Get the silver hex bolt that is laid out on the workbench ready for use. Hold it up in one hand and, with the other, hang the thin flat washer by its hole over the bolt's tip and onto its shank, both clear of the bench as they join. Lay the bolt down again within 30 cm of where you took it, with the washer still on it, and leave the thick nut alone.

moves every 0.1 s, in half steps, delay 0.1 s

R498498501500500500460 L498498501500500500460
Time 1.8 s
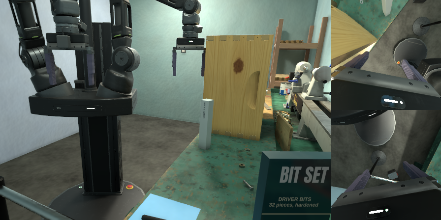C515 R425527421500600500600500503110e361437470 L525525481500600500400500497110e449432508

R506500498500500496460 L493500494498500501460
R517504495501500491460 L485502485496502502460
R538508488499498483500 L470506469493502503500
R561512481500496474500 L453510450490502506500
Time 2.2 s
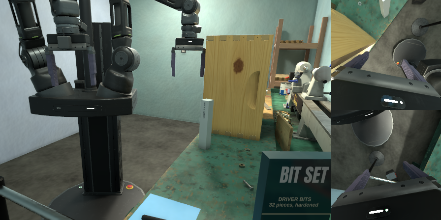C515 R430528419507600500600493504103e361438469 L522526477499600497400498498100e448432509

R580516473502496464460 L443514435486504508460
R593520468502496458460 L436516425482506510460
R598520466501494454460 L443518415483506511460e510500504
R599518467501494454460 L457520412485504511460e532496493
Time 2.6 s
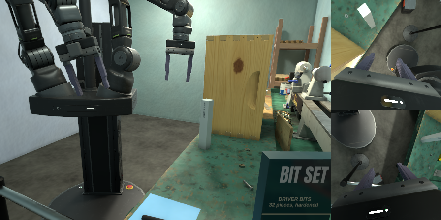C515 R447532413531595503595469506072e363441463 L510529463492599488400493502069e447432512

R601516467501496454460 L474524407485504511462e556496488
R599514467502496454464 L488524403486504512500e575498477
R599514467502494454500 L497524399486502512500
R598514466501494454500 L500526396485502511500
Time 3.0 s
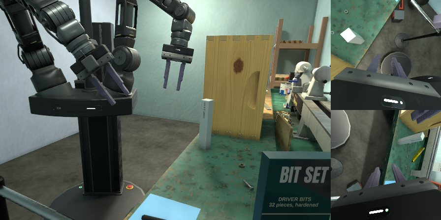C515 R470536406560580506579439509036e365449451 L505534442483596479401484506033e458432509

R598514466500496452500 L507528402486502508500
R597512468502496452500 L518530408490500506500
R595510469502496454500 L533534417494498502500
R595508467502496454500 L547540426500494496500
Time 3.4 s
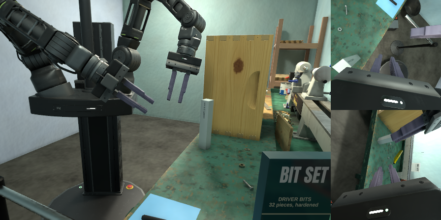C515 R492540398583555510554417511022e367469434 L508541421477593472403478508026e478435501

R586508468501496456500 L560544432503492492500
R577506472500496459500 L566546436504492490500
R559504480500498468500 L570546439506490489500
R538504486500500478500 L572546440508490488500
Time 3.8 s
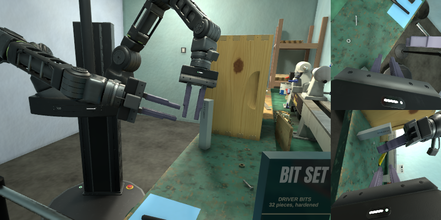C515 R511542392595528514527404511022e375497425 L521551406483595474401483502026e496444491

R519500494501500487500 L571546440508490488500
L571548440508490488500
L572548440508490488500
L572548440508490488500
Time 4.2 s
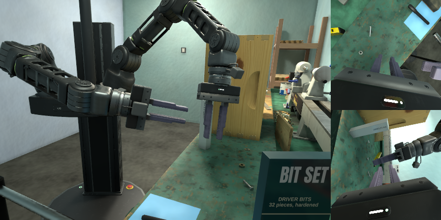C515 R514543390597520514519402511022e380507426 L537562392492598480401490494026e507458477

L568548444506490489500
L563548448506492489500
L550546460504494490500
L533544475503494492500
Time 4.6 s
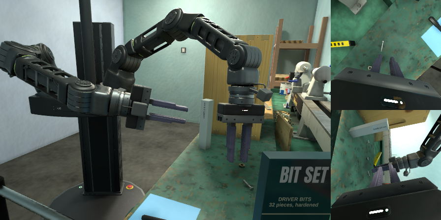C515 R514543390597520514519402511022e380507426 L550573379499599485401497488026e511476461

L520534490
L508522499
L503510501
L499504503
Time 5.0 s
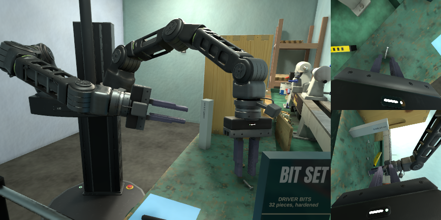C515 R514542390597520514519402511022e379507426 L554580376501599486401499486026e511485455

hold
hold
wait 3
R495496504 L497494503
hold
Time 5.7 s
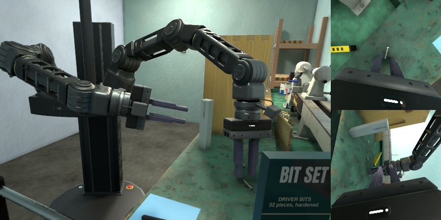C515 R514543390597520514519402511022e379507426 L554580376502599486401500486026e511485455

hold
hold
hold
L498500501
L498504501
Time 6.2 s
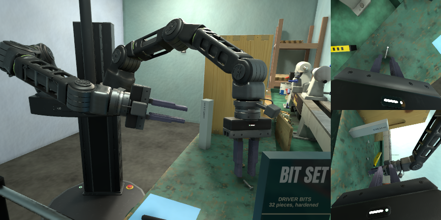C515 R514542390597520514519402511022e379507426 L554580377502599486401500486026e511485455

L500508500
L500508500
L500508500
L500508500
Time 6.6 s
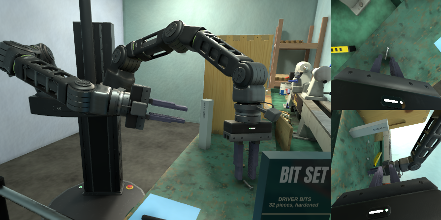C515 R514542390597520514519402511022e379507426 L554582376502599486401500486026e511487454

L498508501
L498506501
L499506503
L499508503
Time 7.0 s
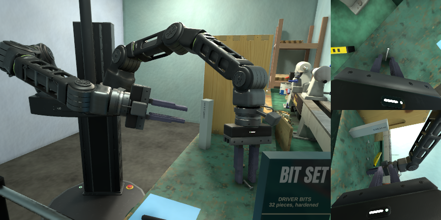C515 R514542390597520514519402511022e379507426 L555584376502599486401500486026e511488454

L497508503
L499498503
hold
L496498502
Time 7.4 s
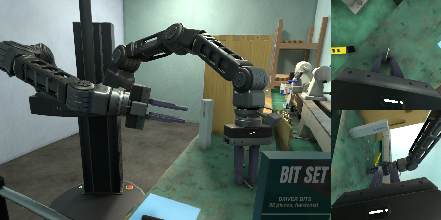C515 R514542390597520514519402511022e379507426 L555585376502599486401500486026e511489454

L496498502
hold
hold
L496498502500500500474
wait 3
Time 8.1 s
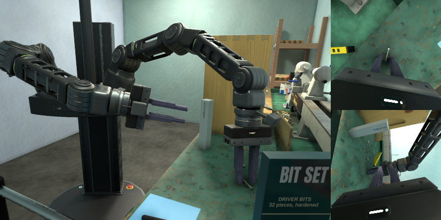C515 R514542390597520514519402511022e379507426 L555585376502599486401500486022e511489454

hold
hold
hold
hold
L497490503
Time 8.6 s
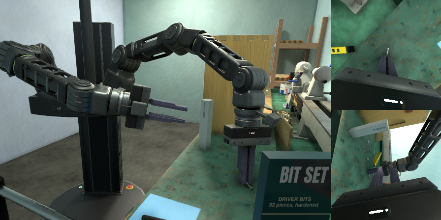C515 R514542390597520514519402511022e379507426 L555585376502599486401500486004e511489454

L495480504
L489462509500504500500
L476448516499508503500
L461436527496514506500
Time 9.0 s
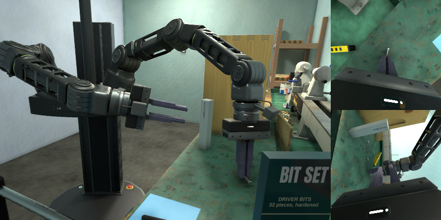C515 R514542390597520514519402511022e379507426 L552578377501599486401499489004e511482457

L447432539497520508500
L437430546498524510500
L431430548496526510500
L430428551496526510500
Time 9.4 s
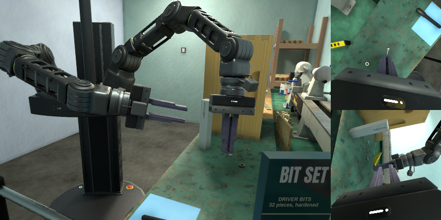C515 R514542390597520514519402511022e379507426 L541565385494598483400494503004e510469466

L432428550496526510500
L435434547496524512500
L443444541496522510500
L458458530497516508500
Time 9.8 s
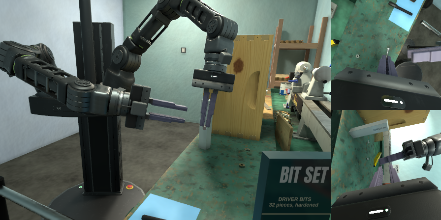C515 R514542390597520514519402511022e379507426 L527550395484597482403488522004e505455478

L473472518500510504500
L487486510501506502500
L495494504
hold
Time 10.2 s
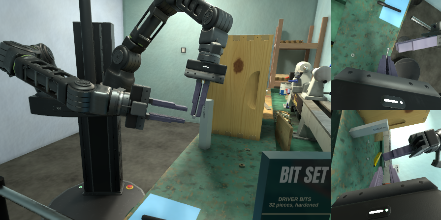C515 R514542390597520514519402511022e379507426 L522546399480596482405485529004e501450483

hold
R502498504
R509502505
R516504506
R520504507
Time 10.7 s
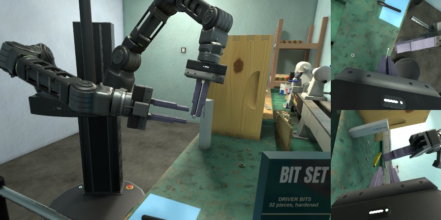C515 R516543391597520514519402511022e382508426 L522546399480596482405485529004e501450483

R520504507
R515504505
R510502504
R506500504501500497500
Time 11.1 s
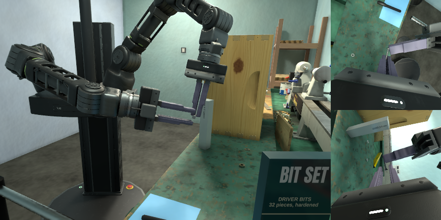C515 R520544392597520514519402511022e385509428 L522546399480596482405485529004e501450483

hold
R499496503
hold
R499498503500500500478
hold
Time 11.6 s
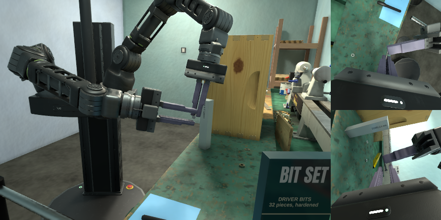C515 R521544392597519514518402510022e387510429 L522546399480596482405485529004e501450483

hold
hold
hold
hold
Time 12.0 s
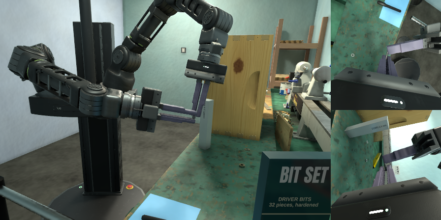C515 R521544392597519514518402510009e387510429 L522546399480596482405485529004e502450483

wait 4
L499498503500500500512
hold
hold
L496496502
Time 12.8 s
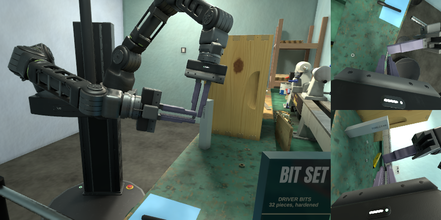C515 R521544392597519514518402510009e387511429 L522546399480596482405485529016e502450483

hold
hold
L499496503
L502490504
L509484507500494500520
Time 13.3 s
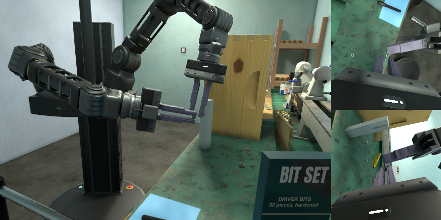C515 R521544392597519514518402510009e387510429 L522545399480596482405485529016e501450483

L521482509503484501500
R497498503500502500500 L539488510505470502500
R499498503504502500500 L557498511507454501500
R499500503515502500500 L568506513509442501500
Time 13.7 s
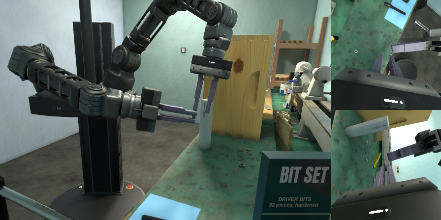C515 R521544392597519514518402510009e386510428 L528542400481597482403484516028e501450483

R500506506527504502500 L575512514509438501500
R501510508538506504500 L574518517508436499500
R503512507547508504500 L570522518507434497500
R503512507551508503500 L563526521506434493500
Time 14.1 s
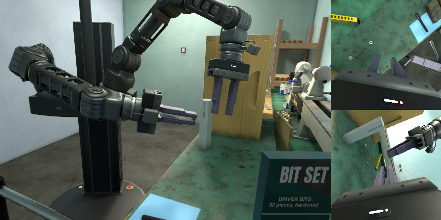C515 R522546393597518515520403485009e388512429 L546546403491598482408484463036e505454481

R502512510554508504500 L559532527507434491500
R502512510554510504500 L556532531506434489500
R503512507552510505500 L554532532506434489500e507510491
R503512507552508505500 L552532532506434489500
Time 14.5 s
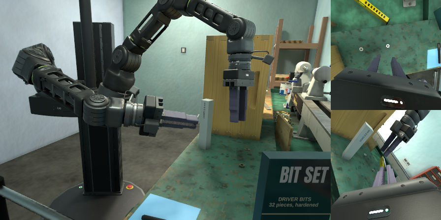C515 R523549394598515515521416451009e389514430 L558553408504599485433491426036e505454479

R503512507551508503500 L551534533506434489500
R503514507553510502500 L543534536506434489500
R502514510554510504500 L534534540504434490500
R502510510550508505500 L526532541502432490500
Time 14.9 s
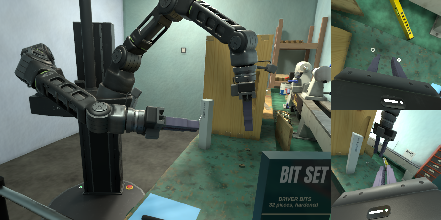C515 R524553395598512514518443420009e390516431 L569561415516599496477499403036e506458475

R502510506545506503500 L518534544501432493500
R502508506538506502500 L514534544501436493500
R500504506525504503500 L513536542501442493500
R497500503513502501500 L509536533500452494500
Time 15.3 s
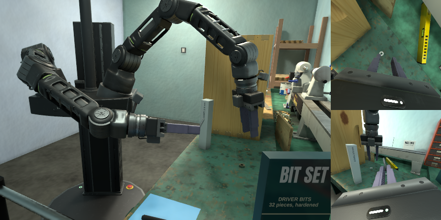C515 R525556396599511512514477404009e391518431 L575570426522597509533501406036e507462470

R499500503 L505538522500468496500
L501532513499482498500
L499522507
R496496502 L497512503
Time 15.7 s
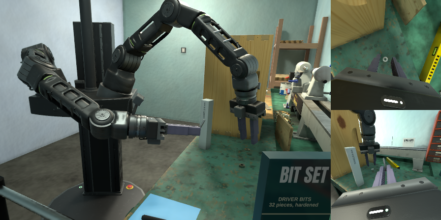C515 R525556396599510512514481403009e392518432 L576578430522597513553500415036e508465467

hold
hold
hold
hold
L501500502
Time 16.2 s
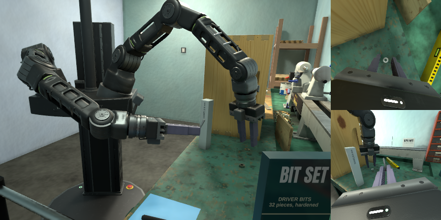C515 R525556396599510512514481403009e391518432 L576579430522597513552500415036e508465467

L501504502502500499500
L500506500
L500506500
L501508502
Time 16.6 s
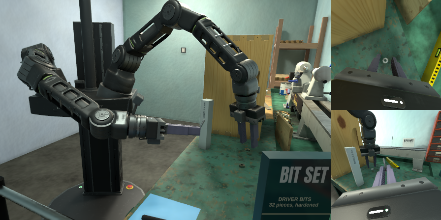C515 R525556396599511512514481403009e391518432 L577581430522597514552501415036e508467466

L501508502
L498506501
L498506501
L499508503
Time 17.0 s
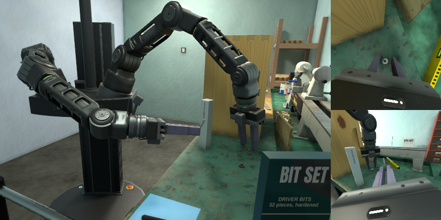C515 R525556396599510512514480403009e391518432 L577583430522597514552500415036e509468465

L499506503
L498504501
L498504501
hold
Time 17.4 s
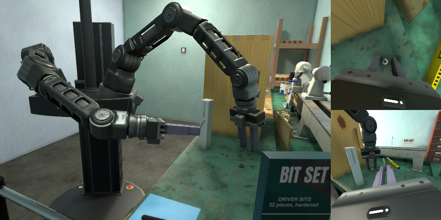C515 R525556396599510512514480403009e391518432 L577584430522597514552500415036e509469465

L498498501
hold
hold
hold
hold
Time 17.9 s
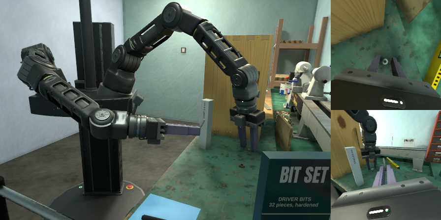C515 R525556396599510512514480403009e392518432 L577584430522597514552500415036e509469465

hold
L498498501500500500464
hold
hold
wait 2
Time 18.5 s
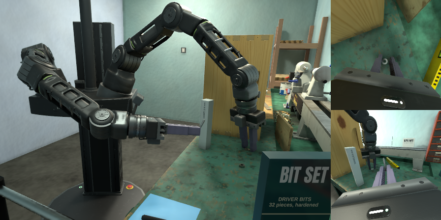C515 R525556396599510512514481403009e391518432 L577584429522597514552500415019e509469464

hold
hold
hold
L497490503
L496480502
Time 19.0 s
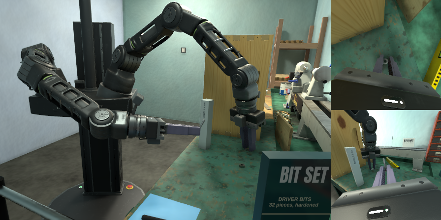C515 R525556396599511512514480403009e391518432 L577584430522597514552501415018e509469465

L488464492500504504500
L474450480500510511500
L458440466500516520500
L441438453498520527500
